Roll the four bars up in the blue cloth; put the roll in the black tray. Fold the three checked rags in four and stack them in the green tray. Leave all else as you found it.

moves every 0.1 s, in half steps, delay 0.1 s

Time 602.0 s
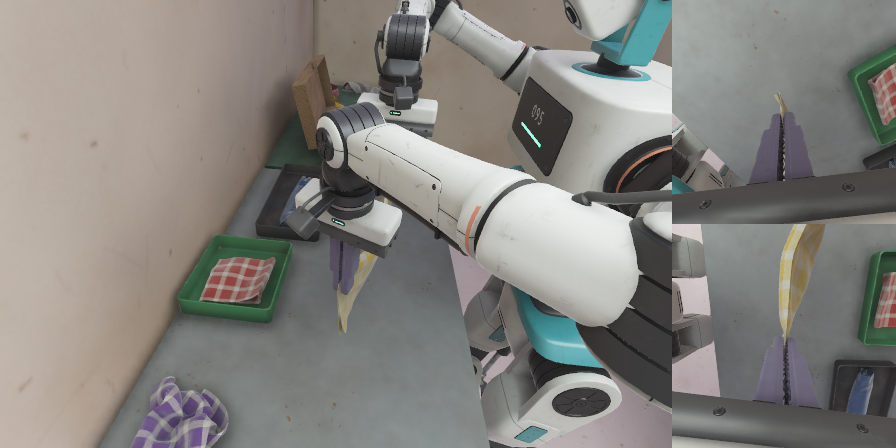C536 R525597403500600500404500527003e544524475 L503610353502599514413494550003e542538280

R532532487500538500500 L472506515487530505500
R534534484500538500500 L472504517489530505500
R536534480500538500500 L474504517490530503500
R535532478500538500500 L476504517492530503500
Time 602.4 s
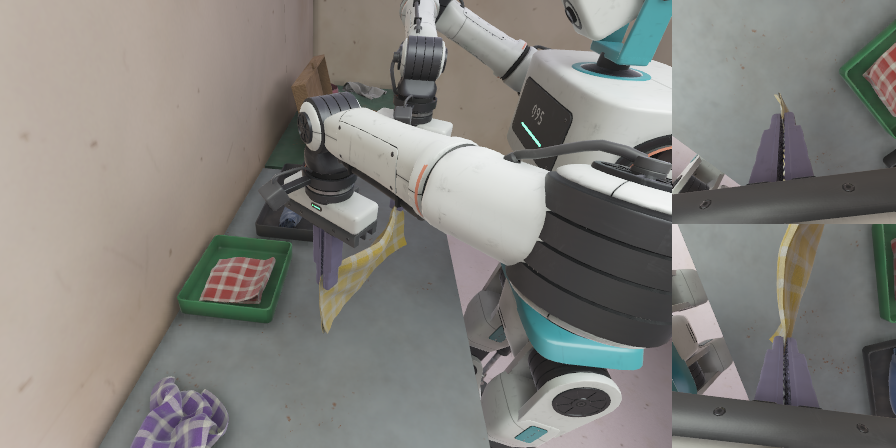C536 R532604400500600500415500553003e544523473 L497611356501600505427497568003e535536289

R533528477498538500500 L478504518496530502500
R531524477498536500500e499488472 L482504518498530502500
R527520477500534498500 L484504518498530502500
R523514476500534498500 L486504521500530502500
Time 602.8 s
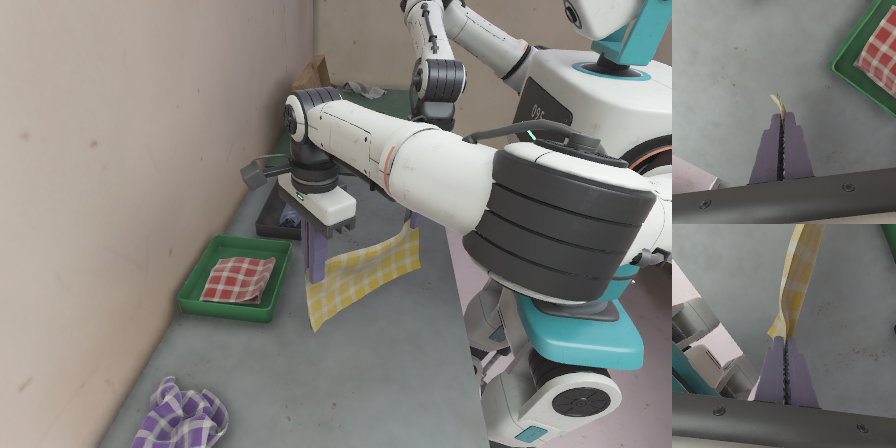C536 R539611395500600500434500575003e543522467 L492612360500600500444500583003e531536296

R517510476500534500500 L489506527500530500500
R515506475500532500500 L489504531500532500500
R513504473498534500500 L490504533500534500500
R511504469498536500500 L490504535502534500500
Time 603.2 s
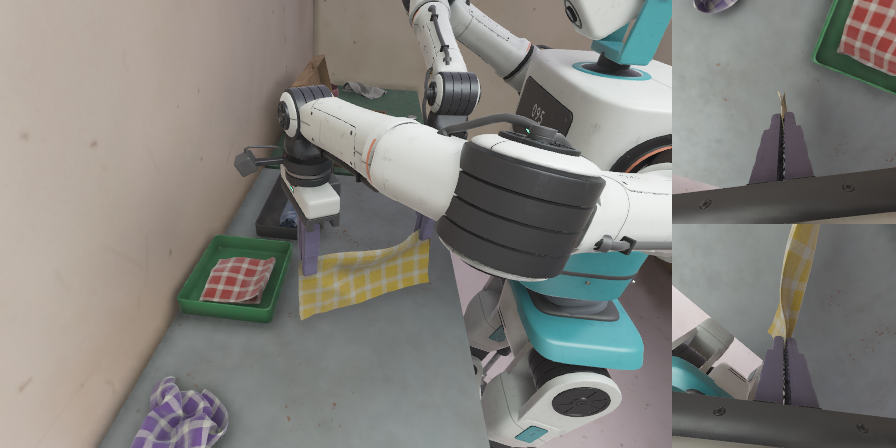C536 R543613390500600500454500589003e543520460 L489613365500600500465500594003e527538302

R510504467500534500500 L492504535502534500500
R508504465500534500500e505488456 L492504535500532500500
R508504465500534500500 L492504533500530502500
R508502467498532500500 L493502529502526502500
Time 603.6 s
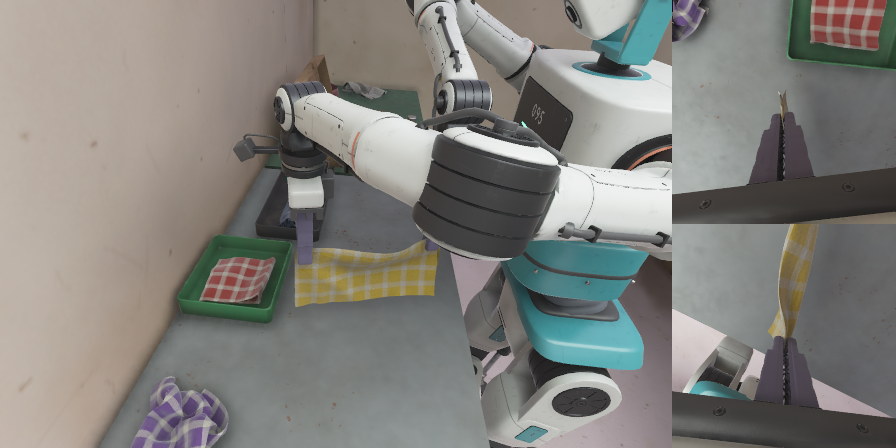C536 R545614383500600500479500598003e543518452 L487614373500600500490500599003e524539308

R508502467498528500500 L495502526502522500500
R505502470500524500500 L496502522500518500500
R505502476500520500500 L498502514500514500500
R504502480500516500500 L499502508500508500500
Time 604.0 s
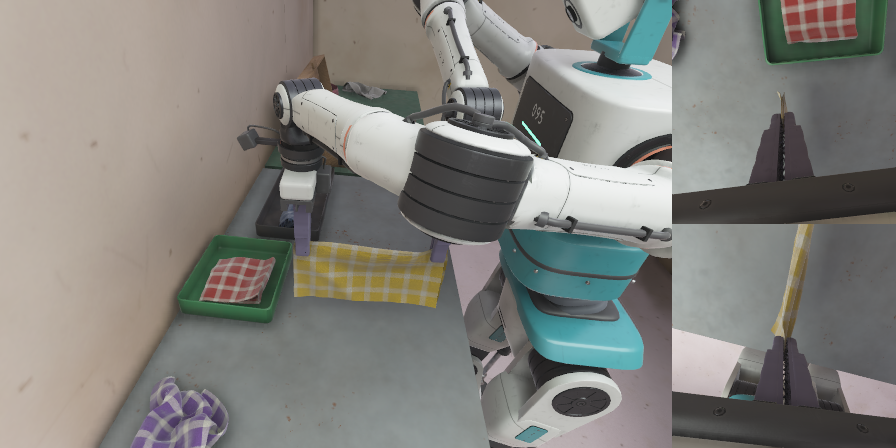C536 R547615376500600500501500600003e544517445 L486615379500600500507500600003e523540313

R504502484498512500500 L500500504
R503500490498508500500 L498500502
hold
hold
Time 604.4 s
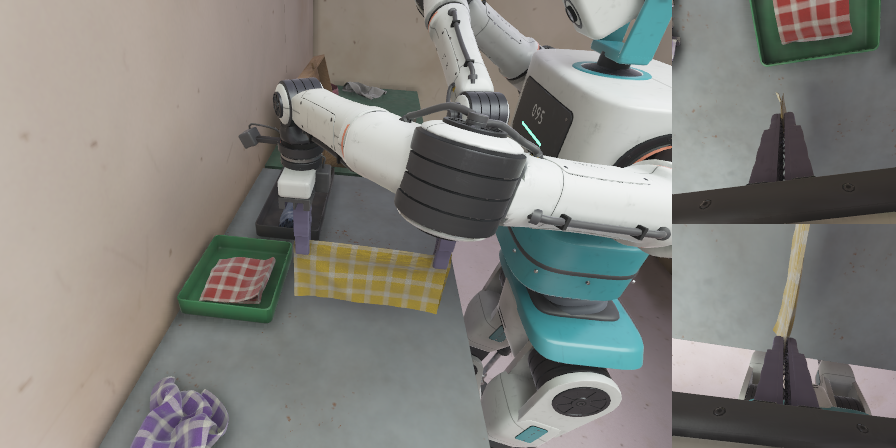C536 R547615373500600500511501599003e545517442 L486615380500600500511500599003e522540315

hold
hold
hold
R499510490 L497510490
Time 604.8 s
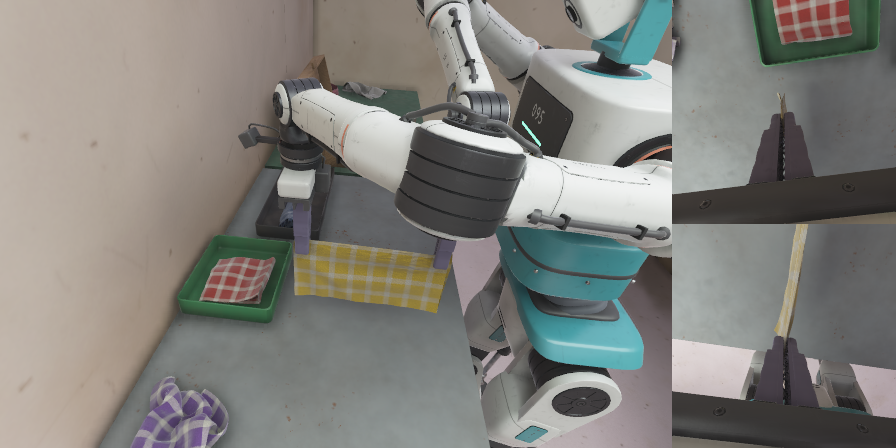C536 R547615373500600499511501599003e545516442 L486615380500600500511500599003e522541315

R498522482 L496522481
R499534476 L497534475
R498542478e498520466 L498540478
R499544490e497520473 L499542490e499512494
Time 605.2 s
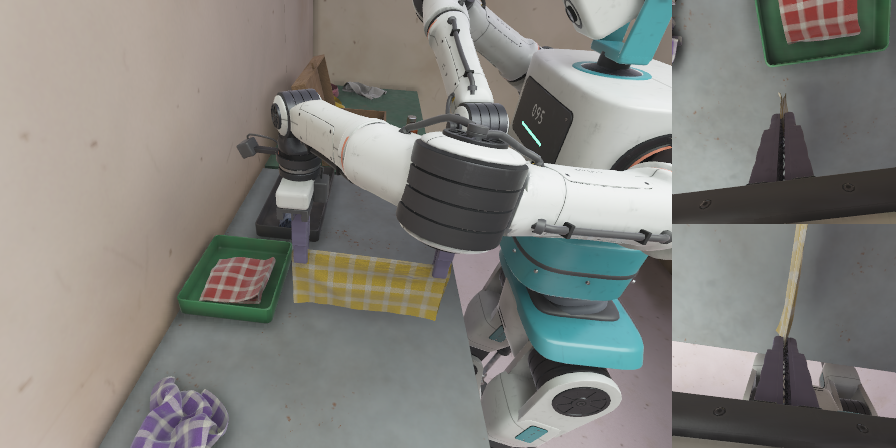C536 R547619369500600499511501599003e544519438 L486619377500600500511500599003e523543312

R502542502e487528494 L500540504
R504536519498500500500e480532516 L500534520
R505532531496500500500e485518530 L503532530
R504528539492500501500e490506539 L504528539
